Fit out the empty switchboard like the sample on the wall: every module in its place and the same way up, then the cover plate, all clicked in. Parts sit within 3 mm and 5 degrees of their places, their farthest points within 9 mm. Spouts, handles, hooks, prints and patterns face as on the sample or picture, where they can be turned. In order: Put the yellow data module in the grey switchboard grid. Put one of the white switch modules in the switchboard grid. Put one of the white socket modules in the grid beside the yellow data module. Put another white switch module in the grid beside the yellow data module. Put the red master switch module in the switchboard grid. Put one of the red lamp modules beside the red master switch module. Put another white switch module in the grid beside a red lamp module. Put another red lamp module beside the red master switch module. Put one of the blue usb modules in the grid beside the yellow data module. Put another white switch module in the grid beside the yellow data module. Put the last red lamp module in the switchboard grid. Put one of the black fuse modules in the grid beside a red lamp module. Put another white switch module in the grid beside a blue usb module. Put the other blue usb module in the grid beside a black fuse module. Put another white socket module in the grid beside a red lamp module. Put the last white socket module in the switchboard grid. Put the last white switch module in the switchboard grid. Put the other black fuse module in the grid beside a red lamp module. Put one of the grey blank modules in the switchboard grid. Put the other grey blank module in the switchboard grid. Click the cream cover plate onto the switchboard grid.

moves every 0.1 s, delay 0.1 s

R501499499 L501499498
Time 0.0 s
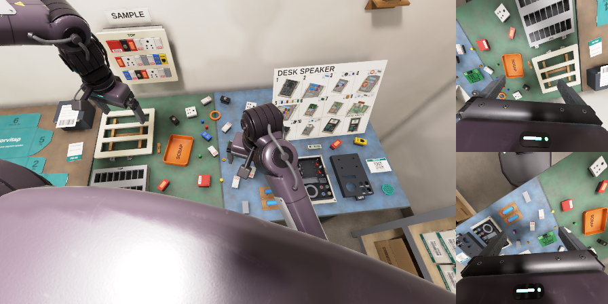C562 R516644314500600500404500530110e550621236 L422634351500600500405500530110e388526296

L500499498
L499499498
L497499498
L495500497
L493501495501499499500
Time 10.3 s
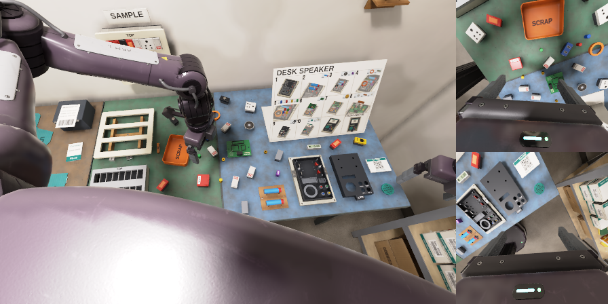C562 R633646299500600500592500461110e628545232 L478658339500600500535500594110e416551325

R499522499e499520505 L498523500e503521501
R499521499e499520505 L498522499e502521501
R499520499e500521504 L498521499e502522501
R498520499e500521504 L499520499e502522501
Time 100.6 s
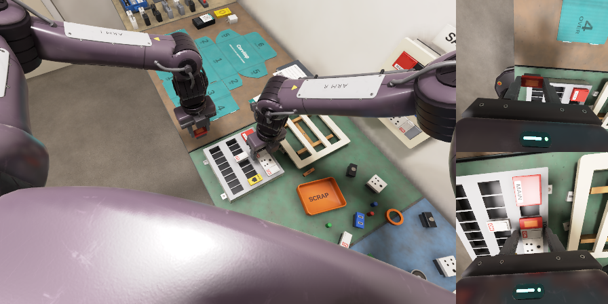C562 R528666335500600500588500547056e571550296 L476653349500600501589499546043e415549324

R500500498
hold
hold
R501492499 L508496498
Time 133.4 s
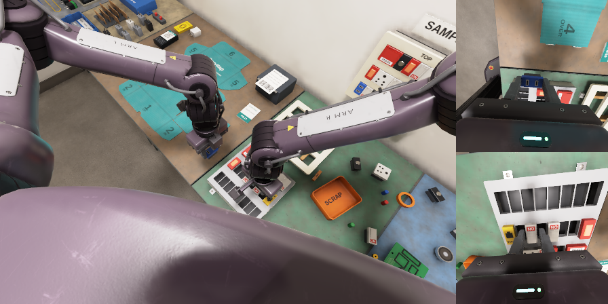C563 R524666306506600506432500573033e574546295 L485653331500600500573499568043e420549326

hold
hold
hold
R501492499
R501481499
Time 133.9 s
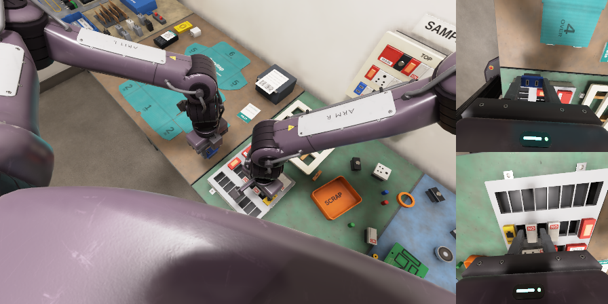C562 R524666305506600506432500573033e574546295 L485653331500600500573500568043e420549326

R501466498
R501454498499500501500
R503447498
R506446496499500501500 L501498498
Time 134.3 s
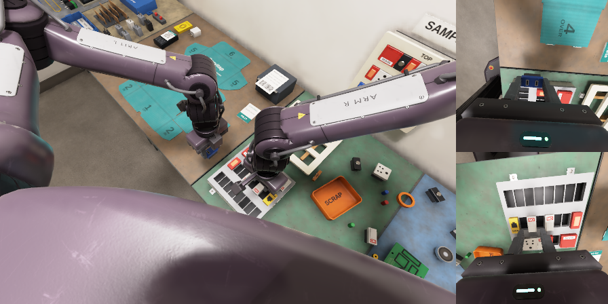C563 R524652305506600506432500573033e578537293 L485653331500600500573500568043e420549326

R510447495499500501500 L505496496
R515448494498500501500 L511493492500501501500
R522451492498500501500 L522493484
R529455490499500501500 L532494477
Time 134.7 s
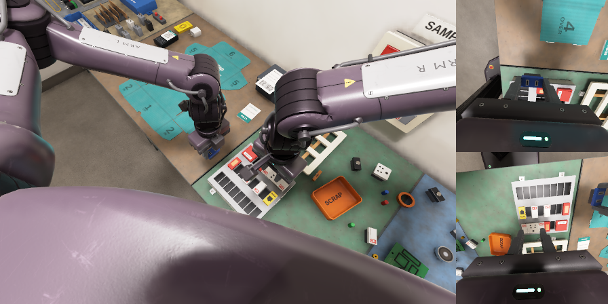C563 R527631304504600505432499573033e588522285 L487652330500600500573500568043e422549327

R535460488499500502500e535478461 L537496472
R541466486498500501500 L539498471
R545474485498500501500 L540499470
R548481485 L540500471e546507502
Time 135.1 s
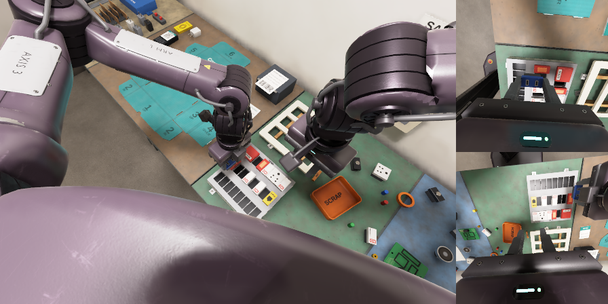C562 R543610300502600502432499573033e603512268 L502650319499600500574500567043e437551330

R546488485499500501500 L539502472e546507499
R541494486 L537504472e543508496
R530497490499500500500 L532508475e537510494
R517499494 L525512481e530511493
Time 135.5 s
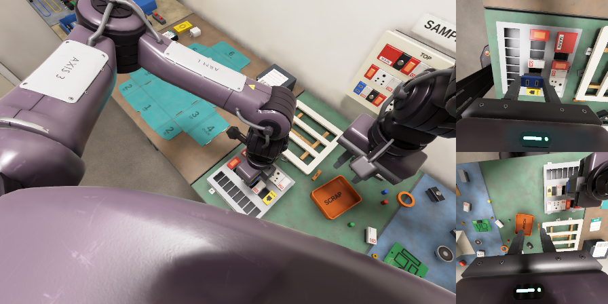C562 R562604294499600501432499573033e617514247 L519651307499600500574501568043e456554330

R506499497 L514513489
R500499499 L505511496
L499506498
L498501499
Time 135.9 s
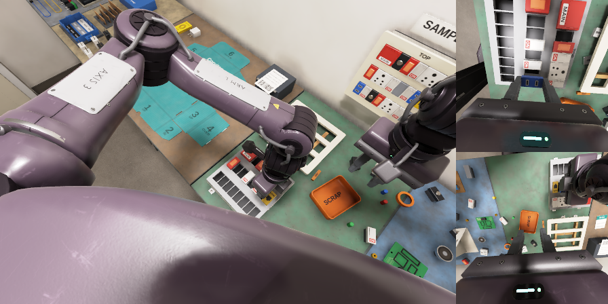C562 R567604292500600501432499573033e619516243 L527656302499600500574500568043e465559328

hold
hold
L499505500
L498511500
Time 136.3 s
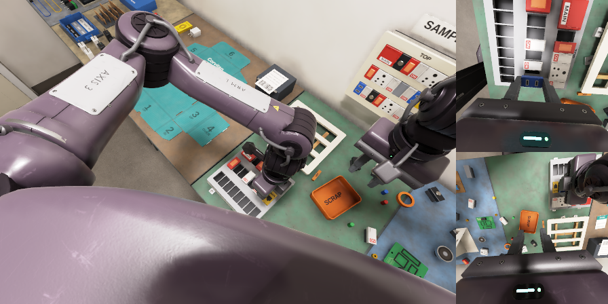C562 R568604292500600501432499573033e619516243 L527657301499600500574500567043e466559328

L498511500
L499508500
L499507499
L499507499
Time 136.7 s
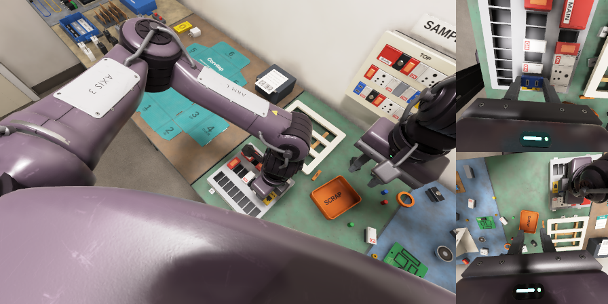C562 R568604292500600500432500573033e619516243 L527661302499600500574500568043e466561327

L499507499
L500509499
L500512499
L499513499
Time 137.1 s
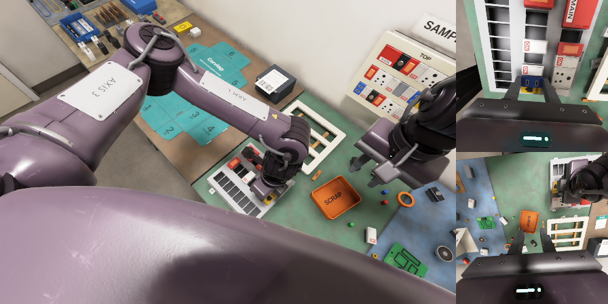C562 R568604292500600501432500573033e619516243 L527664302499600500574500567043e467563327

L499513499
L499514499
L500512499
L500511499499499500500
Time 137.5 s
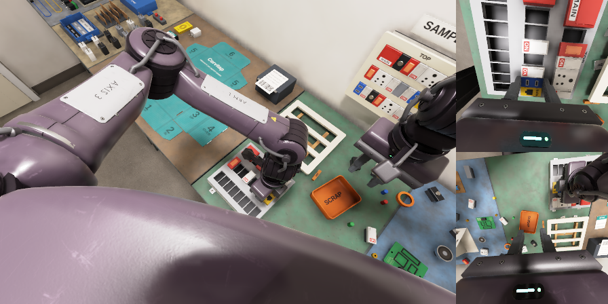C562 R568604293500600501432499573033e620516244 L528667302499600501574500567043e467565327

L500504499
L500498499
L500496499
R499498498500500500500
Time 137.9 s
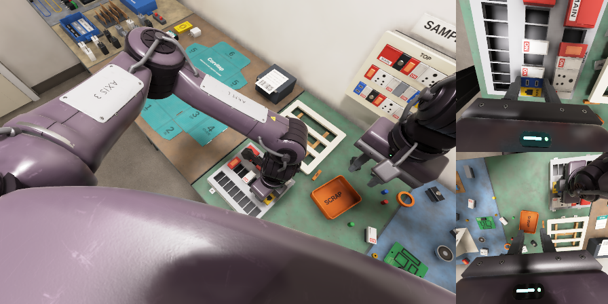C562 R568604293500600500432500573033e619516243 L527666302499600500574500568043e467564327

hold
hold
L500496499500500499512
hold
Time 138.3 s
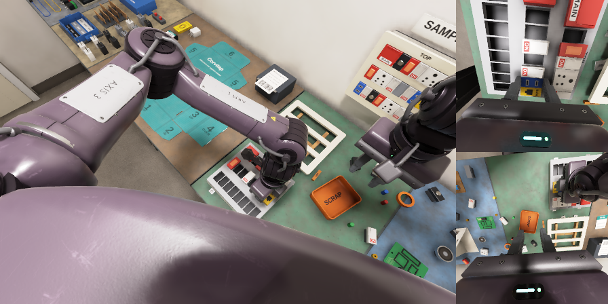C562 R568604292500600500432500573033e619516242 L527666302499600500574501568043e466564326

R498500499
L499497499
hold
hold
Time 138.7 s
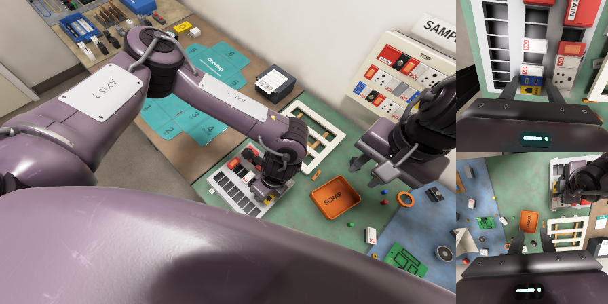C562 R567604292500600500432500573033e619516243 L528665302500600500574500568055e466564327

hold
hold
L498500499
hold
L498500499
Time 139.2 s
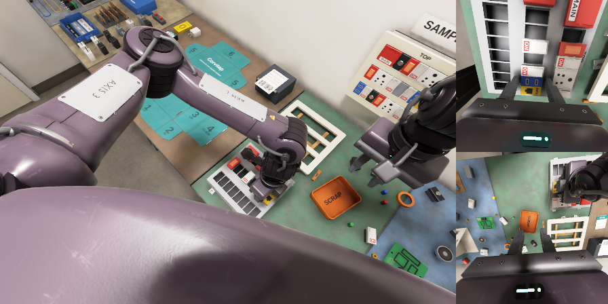C562 R568604292500600500432500573033e619516243 L527666302500600500574500568055e466564327

hold
hold
R507499503500503500500 L499492500
R518499507500507500500 L498485501500498500500
R532499513500511500500 L497479509500493500500
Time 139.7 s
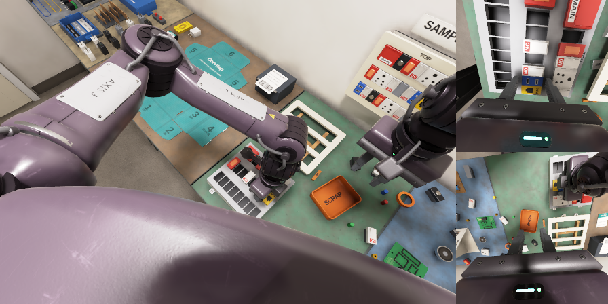C562 R570604293500600500434500575033e620516242 L527663302500600500573500568055e466564327

R543499518500515500500 L495478519500487500500e490486505
R548500520500518499500 L493483529500484500500
R550500521500519499500 L490490538500483500500
R549499521500518499500e500502501 L488495544500482500500
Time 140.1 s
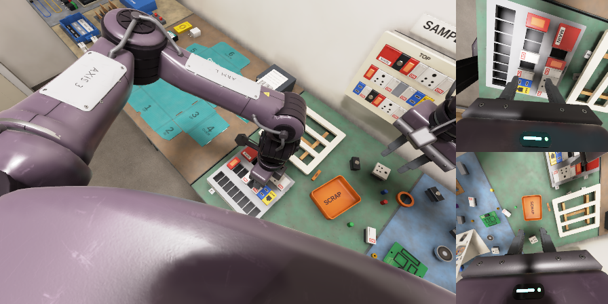C562 R589605302500600500454500589033e622520238 L525656312500600500558500581055e460559329

R550498521500518499500e498499506 L488497547500482500500
R550498521500519499500e498500510 L488499547500483500500
R550499520500518499500e497500514 L488499548501483500500
R547499519501517499500e495499518 L488500548501483500500
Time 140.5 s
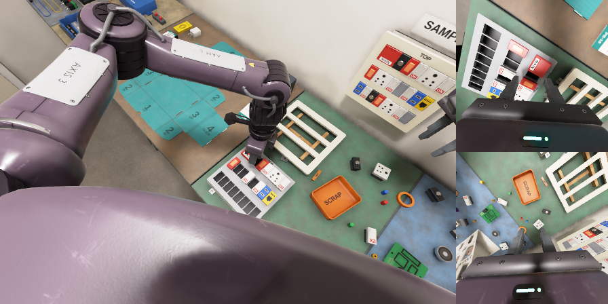C562 R612604311499600499481501598033e623521239 L520655333500600499534501594055e453557330

R541498518501516499500 L488500548500483500500
R529499513500511499500 L488500547500483500500
R517499508500509500500 L488501545501483500500
R507498503501517499500 L489502539501484500500
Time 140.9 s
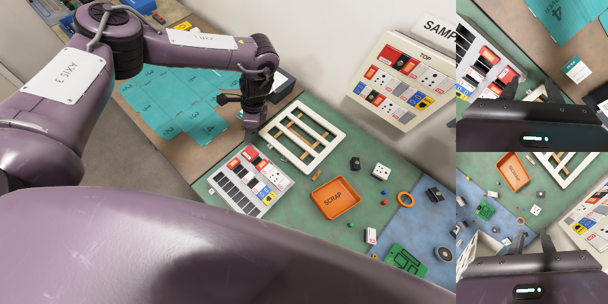C563 R628605318500600499501501600033e620521245 L515655354499600499509501600055e451557330

R500498500501528499500 L491503532501486500500
R498499498500538500500 L494504520500491500500
R499499498500546500500 L497505509500495500500
R499499499500549500500 L498504502501497500500
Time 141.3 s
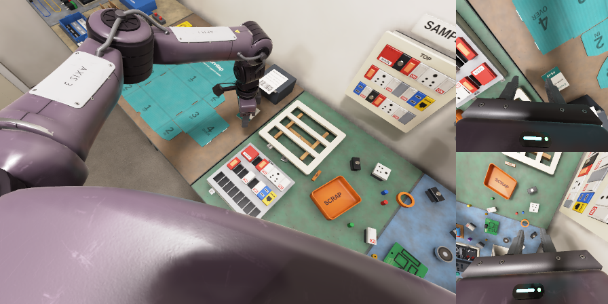C562 R630604318500600500547500588033e621523245 L512657366499600499491501600055e455559329

R498499499500550500500e498500506 L498501500
R497499500500550499500e496495506
R498498499500550499500
R498499498500550500500e498500505
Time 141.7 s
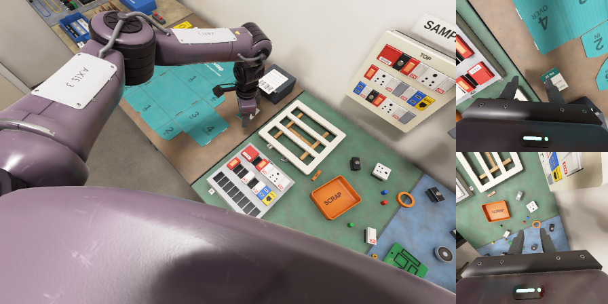C562 R630604319500600500595500532033e621523246 L512658367499600500489500599055e455560329

R499500499500550500500
R499499499500550500500e499501505
R499499499500550500500
R498499499500550499500e497497505
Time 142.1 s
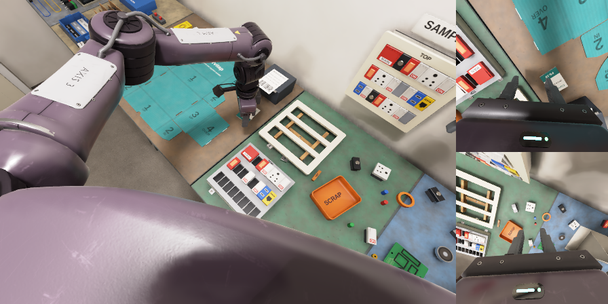C563 R630604318500600500594500466033e621524246 L512658367499600500489500599055e455560329

R498499499500550499500
R498498499500550500500
R498499498500550500500e498499504
R499499499500550500500
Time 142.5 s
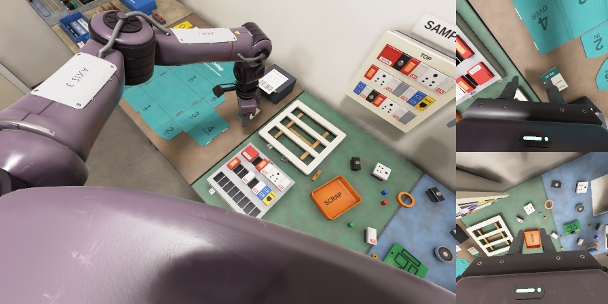C563 R630604318500600500536500407033e621524246 L512658367499600500489500599055e455560329

R499498499500549500500e498499505
R498499498500550500500e498498505
R498499499500550499500
R498499499500550499500e499502505
